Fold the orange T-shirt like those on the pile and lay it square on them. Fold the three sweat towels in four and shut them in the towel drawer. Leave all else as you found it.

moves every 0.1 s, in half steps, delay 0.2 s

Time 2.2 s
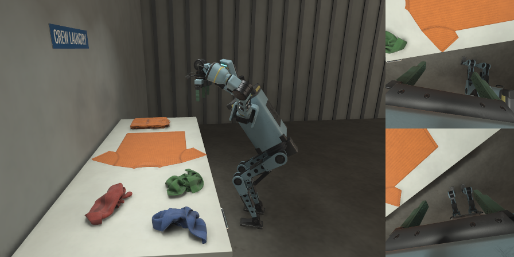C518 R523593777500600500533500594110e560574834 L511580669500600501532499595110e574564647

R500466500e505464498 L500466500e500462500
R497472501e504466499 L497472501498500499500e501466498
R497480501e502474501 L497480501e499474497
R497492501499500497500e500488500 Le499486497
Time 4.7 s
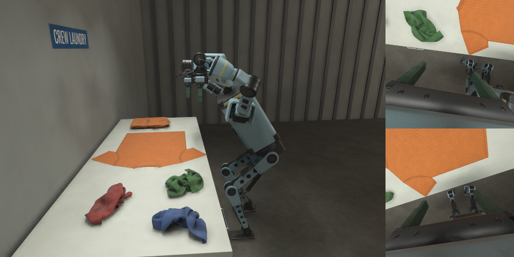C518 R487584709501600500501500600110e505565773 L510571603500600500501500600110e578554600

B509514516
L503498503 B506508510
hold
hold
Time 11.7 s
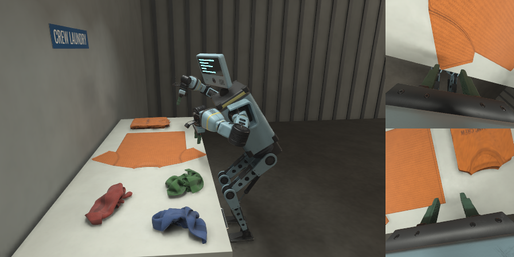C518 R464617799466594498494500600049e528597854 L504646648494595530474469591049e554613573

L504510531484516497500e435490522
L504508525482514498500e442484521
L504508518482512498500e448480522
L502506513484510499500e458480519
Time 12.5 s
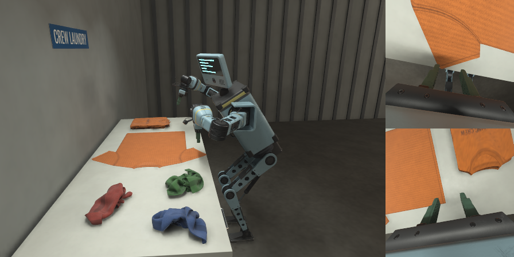C518 R464617799466594498494500600049e528597854 L506650657501600506491494599049e531606582

L500502500494502500500
L500500500496502501500
L500500500
hold
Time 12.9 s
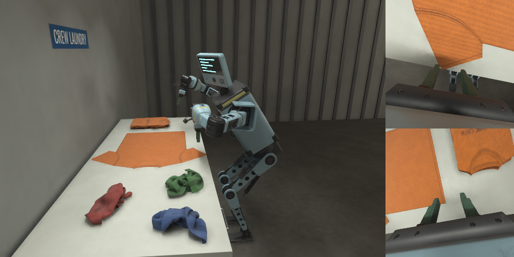C518 R464617799466594498494500600049e529596854 L506650658500600500494500600049e528604585

hold
R504516493501500496500 L502506501
R510536484501500492500 L502512501
R513556475502500488500 L502518501
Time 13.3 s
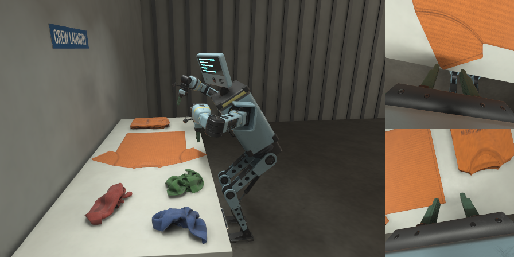C518 R464618799467594498494500600049e528596854 L506650658500600500494500600049e528604585

R517570470501500485497 L504522501500500500497
R517574468501500485500 L504524501
R517574468501500485496 L504526501500500500497
R517572468501500485500 L504524501
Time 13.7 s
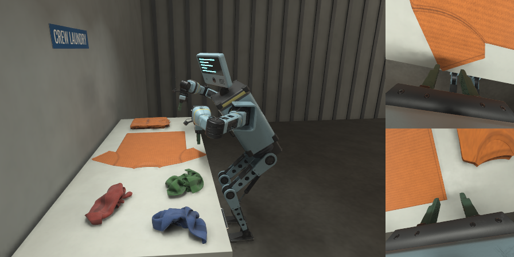C518 R468633792477597499494500600046e525600852 L506655658500600500494500600046e528606585

R517572468499500485500 L506524502
R519572468499500485500 L504524501
R519574468501500485496e475518485 L504524501502500501496
R517574468501500485500e470514481 L503524503e503506497
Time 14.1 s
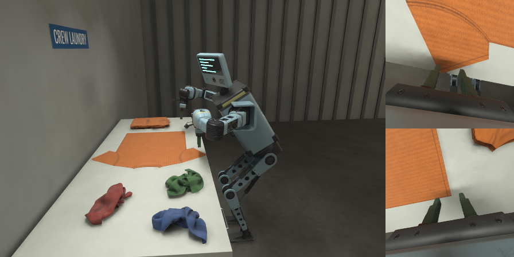C518 R471649785488599499494500600045e520605849 L507660658500600500494500600044e528609584

R517568470501500485500 L504524501
R512552477500500487500 L502518501
R510538484501498492500 L504512501
R505518491 L502506501
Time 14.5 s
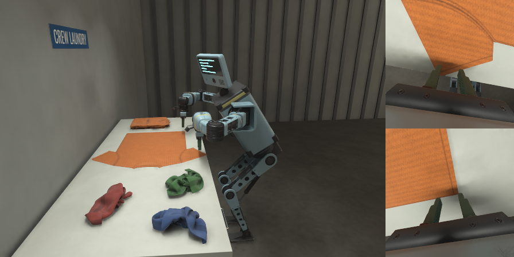C518 R475664779499600500494500600041e514608845 L508665659500600500494500600040e528611584

R503506497
hold
hold
R500512500 L501512498
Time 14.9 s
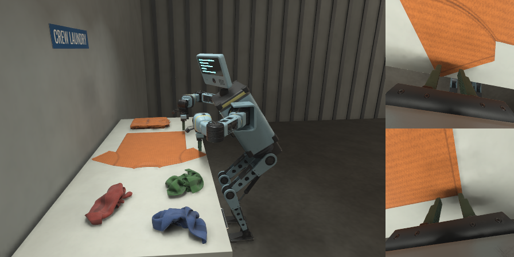C518 R476666778500600500493500600041e513610845 L508666659500600501494499600040e528611584

R502526501 L503526497
R504532501 L503530497
R504528501 L503528497
R502516501 L503518497
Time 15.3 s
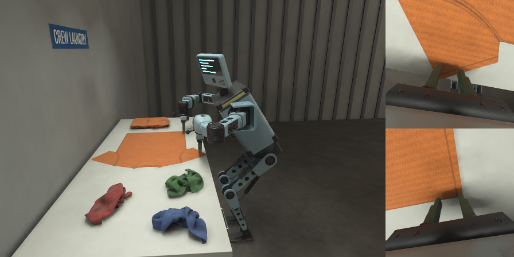C518 R476671778500600501493499600041e513611845 L509670658500600500494499600040e529614584

hold
L500500500
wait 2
R500502500 L500502500
R500506500 L500504500
R500508500 L500504500
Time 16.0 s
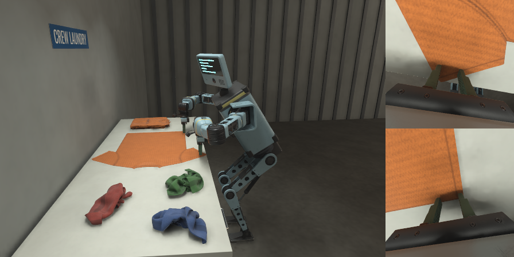C518 R476673778500600500493500600041e513612845 L509673658500600501494499600040e529615583

R500506500 L500506500
R500506500 L500506500
R500506500 L500506500
R500508500
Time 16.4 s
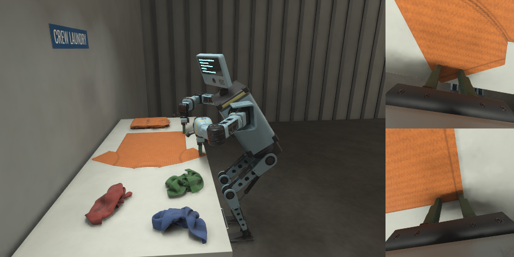C518 R476674778500600501493499600041e513613845 L509674658500600501494499600040e529616583

R500508500499500497500
hold
hold
R500506500500500500492 L500506500501500498492
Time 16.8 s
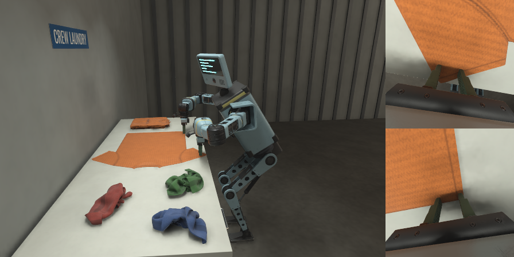C518 R476674778500600500493500600041e513613845 L509674658499600500494500600040e529616584

hold
R500506500498500499490
L500504500500500500500
R502508501499500497509
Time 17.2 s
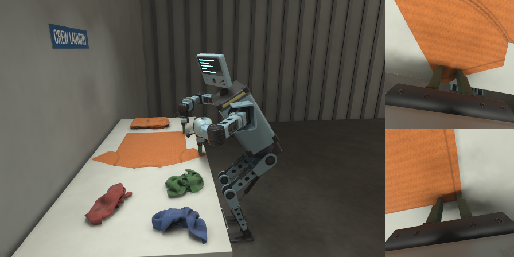C518 R476674778499600501493499600027e513613845 L509674658500600501494499600033e529616584

hold
R502506501 L500506500
hold
R500506500500500500494 L500504500500500500494
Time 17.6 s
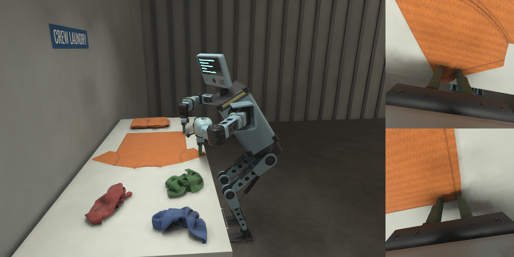C518 R476674778500600500493500600034e513613845 L509674658500600501494499600033e529616584

hold
R502506501501500498493 L500506500
R502508501499500497500
R502506501498500499494 L500506500501500498494
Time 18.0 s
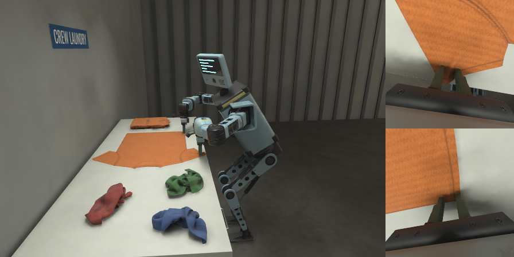C518 R476674778499600501493499600027e513613845 L509674658499600500494499600027e529616584

hold
L500504500
hold
R501508498501500498494 L500506500500500500493
hold
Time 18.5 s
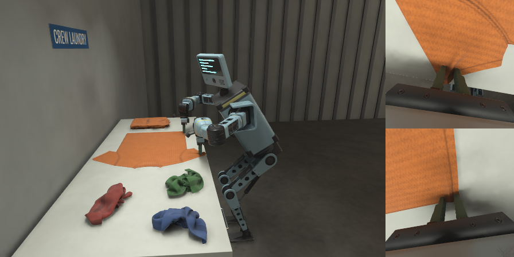C518 R476674778499600500493500600021e514613845 L509674658500600501494499600021e529616584

R502506501
R502506501
R500506500499500497492 L501504498498500499494
R500506500499500497492
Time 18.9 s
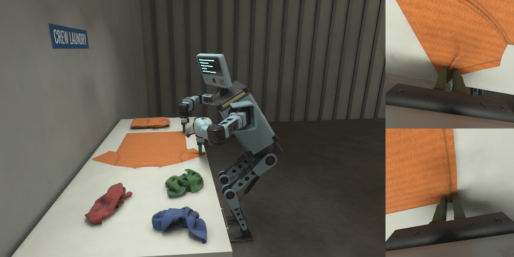C518 R476674778499600501493499600015e513613845 L509674658500600501494499600015e529616584

L502506501500500500495
hold
hold
hold
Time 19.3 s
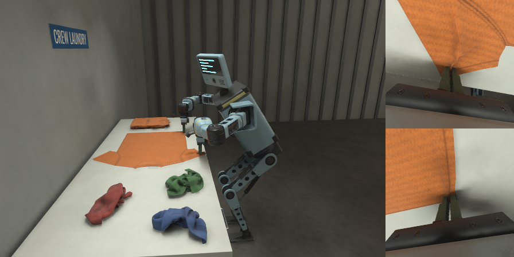C518 R476674778500600500493500600006e513613845 L509674658499600500493500600004e529616584

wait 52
R500502500 L498492499
R498494499 L494478498
R496484499 L488462498
R492476499501500498500 L484452499
R489476501 L481450500499500502500
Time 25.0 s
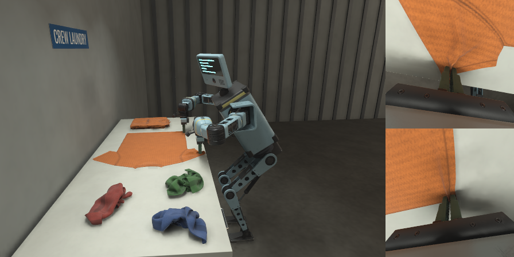C518 R476673778500600500493500600006e513613845 L508671658500600500493500600004e529614584

R489476501501500498500 L477450499
R489476501499500496500 L475452498
R485476499 L473454499499500502500
R484478499501502496500 L469456498e492472506
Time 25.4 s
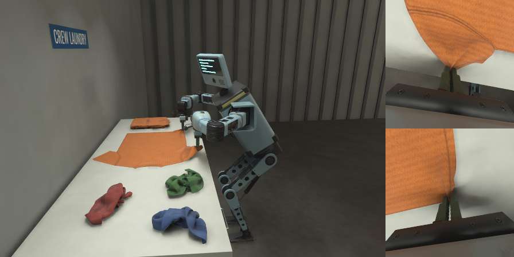C518 R474667778502600500493500600006e512611844 L503659658499600500494499600004e528609584

R484480499 L465456497499500502500e492474506
R482480498501500496500 L463460498499500502500
R481480500 L461462497499500502500
R479480499499500496500 L457462496499500504500
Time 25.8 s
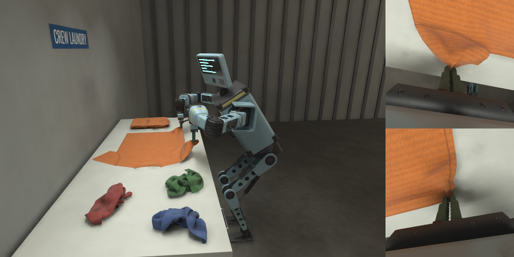C518 R470663778505600500494500600006e509609841 L496649657498600500494500600004e525604586

R479484499499500496500 L456466498
R477486499501500496500 L454468497499500504500
R477486499502500494500 L454470497
R475486500 L453474497501500504500
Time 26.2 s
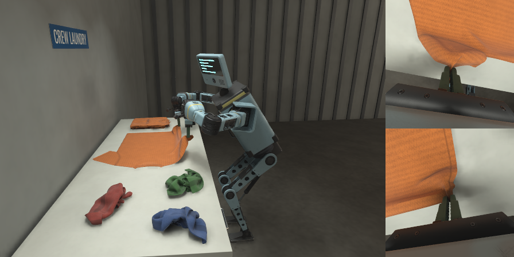C518 R465659778508600500494500600006e506608838 L487641657496600500494500600004e522601589

R475488500499500496500 L448478497
R475490500500500494500e485490482 L446482496499500504500
R473492497502500494500 L446484496499500504500
R473494497501500496500 L446486496501500504500
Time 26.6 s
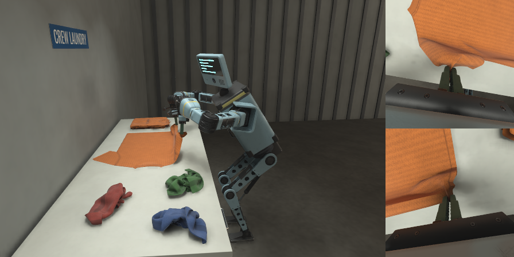C518 R460656777512599500494500600006e503606835 L476636656494600500494500600004e518599593

R475496498501500496500 L446488496501500504500e483488519
R473496499500500494500 L446494496499500504500
R473498499500500494500 L444498496498500506500
R473502499501500496500 L444504496
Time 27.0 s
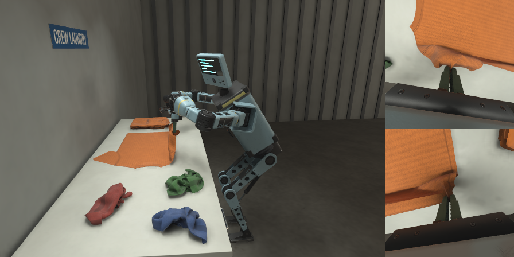C518 R454654777516599501494500600006e499605830 L464633655491600500494500600004e514597597

R473502499501500496500 L444506496501500504500
R473504499502500494500 L446508496501500504500
R473504499502500494500 L446510496499500504500
R473506499499500496500 L446512498499500504500
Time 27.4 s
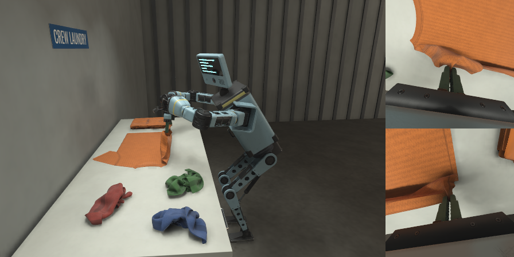C518 R448654777521598501494500600006e495606824 L452634654489599500494500600004e509598602

R473506499499500496500 L446516496498500506500
R475508498501500496500 L451520496e485500520
R475512498501500496500 L451524496501500504500
R475514498501500496500 L453528497501500504500
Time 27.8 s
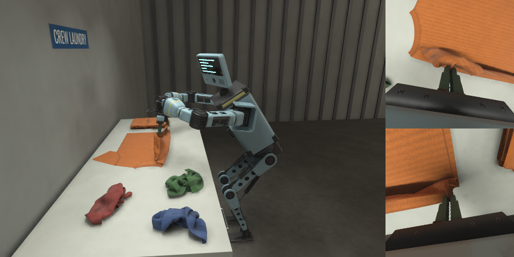C518 R442655776525597501494500600006e492607818 L440637654486599499494501600004e505599607

R477514499501500496500 L456532498499500504500
R479516499501500496500 L456534498499500504500
R479518499499500496500 L459536497
R481518500499500496500 L461540497501500504500
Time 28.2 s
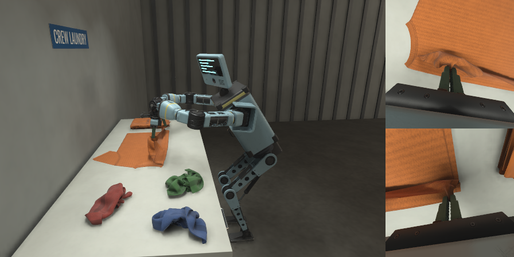C518 R437659776528596502494500600006e489608811 L429643653484599499494500600004e501602613

R481520500501500496500 L465540499
R484522499 L469542498
R485522499501500498500 L469544498499500502500
R487522500501500498500 L473548499
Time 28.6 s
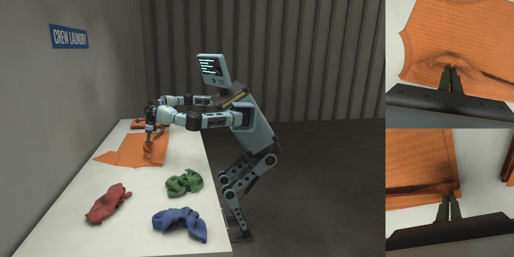C518 R433663776532595502494500600006e486611805 L421652652482598499494500600004e498607618

R490524499501500498500 L477550500499500504500
R489526501501500498500 L480552497e492518516
R489524501501500498500 L482548498
R494518500 L488540498
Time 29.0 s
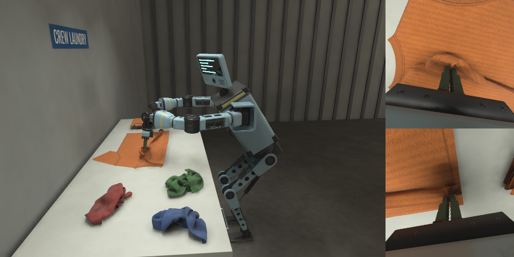C518 R431668776533594502494500600006e485613799 L415663652481598498494500600004e496612622

R496514499 L494528500
R498508499 L497512501
hold
hold
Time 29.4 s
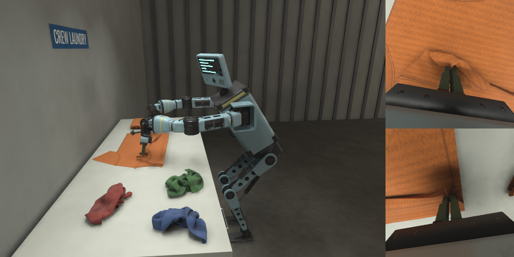C518 R429672776534594502494500600006e484615796 L413671652480598498494500600004e495615625

hold
R502494501 L503486499
R504486501 L506470500
R506478500 L513456500
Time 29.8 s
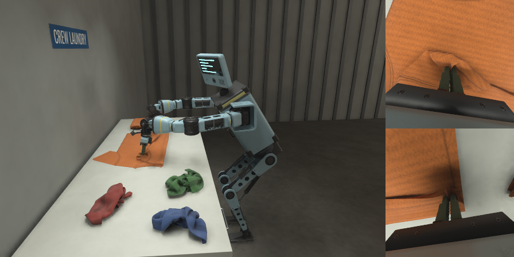C518 R429671776534594502494500600006e484614797 L413670652480598498494500600004e495614624

R510474501499500502500e502480524 L518448502501500498500
R512470502 L521444501
R515470501499500502500 L527444503
R515472501499500504500 L531446502501500498500
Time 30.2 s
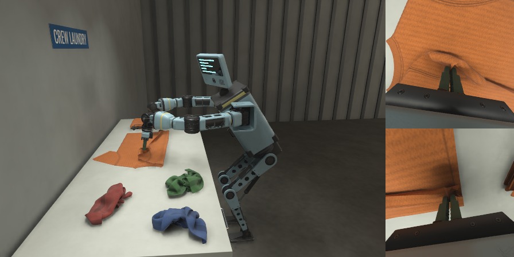C518 R431666776533594502494500600006e485611801 L417659652481598499494500600004e497609620

R516474501 L534450501501500496500e512470479
R519476500501500504500 L535452501499500496500
R521476501 L539454503
R523478501499500504500 L544458502501500496500
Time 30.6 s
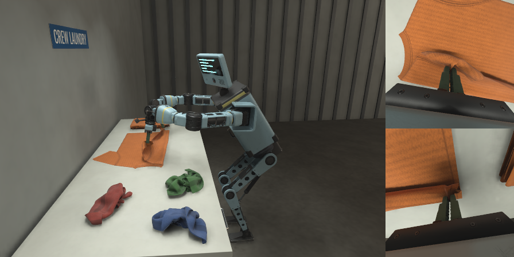C518 R435660776530595502494500600006e488608808 L424647653482598499494500600004e500603615

R523478501499500504500 L547460503501500496500
R525482502499500504500 L550464502499500496500
R525484502499500504500 L550466502499500496500
R527486503500500506500 L554472504
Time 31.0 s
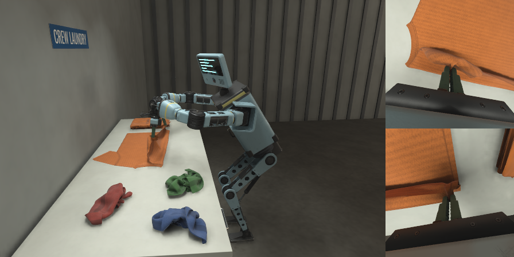C518 R440655776527596502494500600006e491606816 L434638653484599499494500600004e504600609

R527488501500500506500 L556476502501500496500
R529490501498500506500 L558480503502500494500
R529492501499500504500 L558486505500500494500e523488476
R531494502501500504500e518492527 L559490505e522484478
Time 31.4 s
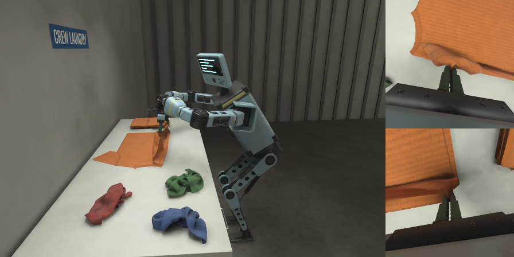C518 R446653776522598501494500600006e494605823 L447633654487599499494500600004e508599603

R531496502500500506500e518490527 L562492504499500496500
R531498502498500506500 L563494502500500494500
R531502502498500506500 L560500504
R529504501500500506500 L560508504501500496500
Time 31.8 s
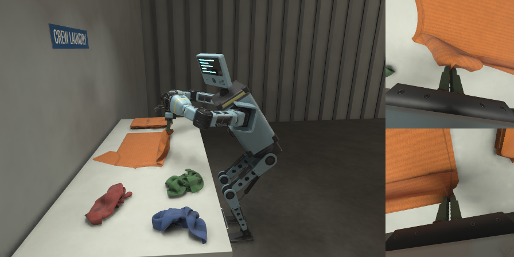C518 R453652777517598501494500600006e499604829 L460631655490599499494501600004e513597598

R529506501501500504500 L560514504502500494500
R529508501498500506500 L560516504500500494500
R529510501498500506500 L560518504499500496500
R529512501501500504500 L558522505501500496500
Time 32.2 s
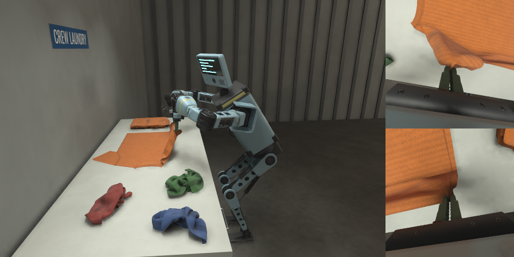C518 R459653777512599501494500600006e503605834 L474634655493600499494500600004e518598593

R529514501501500504500 L554526502501500496500
R527516503499500504500 L552532503499500496500e518508483
R525518502499500504500 L549536504499500496500e516506484
R523520501498500506500 L547538503501500496500
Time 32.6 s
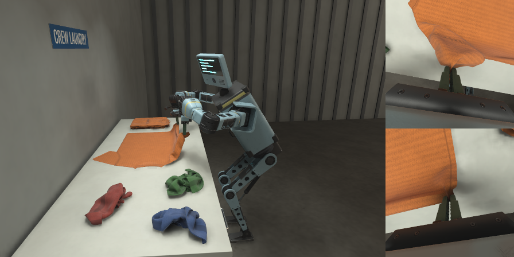C518 R465656778509600501494500600006e507607839 L486639656495600499494500600004e522601589

R523522501 L546540503501500496500
R523522501501500504500 L544544502
R519524500501500504500 L539546503501500496500
R517524499499500504500 L535548501
